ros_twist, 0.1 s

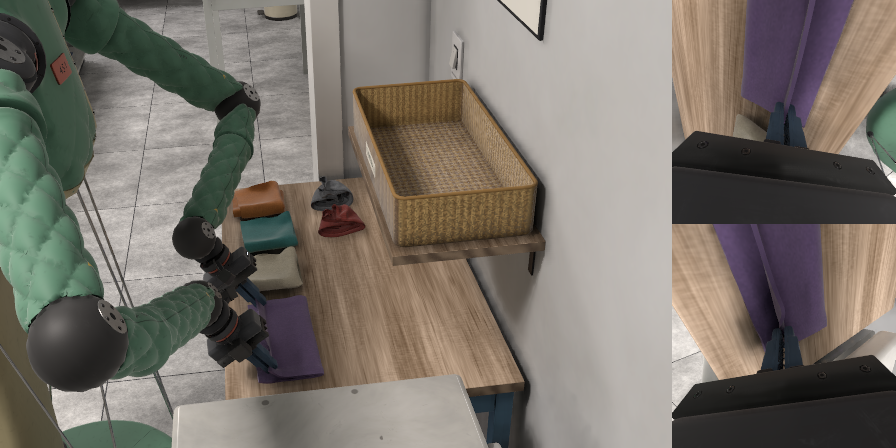R 484 -299 805, 56 8 -82, 82 4 56, 4. L 474 -85 804, 57 -3 -82, -82 -4 -57, 3. Base. Camera 495 -1550 1871, 9 85 -52, 99 -12 -3

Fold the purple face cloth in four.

right_twist: {linear: {x: 0.000, y: 0.000, z: 0.000}, angular: {x: 0.00, y: 0.00, z: 0.00}}
right_gripper: {position: 0.000}
left_twist: {linear: {x: 0.000, y: 0.000, z: 0.000}, angular: {x: 0.00, y: 0.00, z: 0.00}}
left_gripper: {position: 0.005}
cmd_vel: {linear: {x: 0.000, y: 0.000}, angular: {z: 0.00}}
